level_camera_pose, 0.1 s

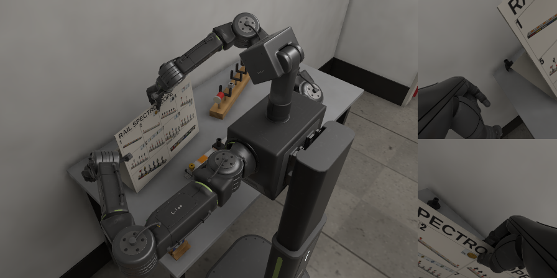R -200 829 1001, 2 100 -2, -73 3 68, 0, tips 12 32 104, 20 41 105, 6 43 104, -8 33 50, -18 33 45. L -356 903 710, 0 100 0, 75 0 -66, 21, tips 12 -16 104, 13 -62 105, 5 -37 63, -8 -34 55, -18 -32 50. Base. Camera 1113, 0 71 71, 100 1 0
R450707500502600498427503568000t500500500i500500500m500500500r500500500l500500500 L411726427500600500575500434021t500500500i500500500m500500500r500500500l500500500 B500500500

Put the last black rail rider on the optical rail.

R453700498500600500427500568000t504525488i496487493m498490494r500501499l500500499 L411726428499600500575500434021r500500499
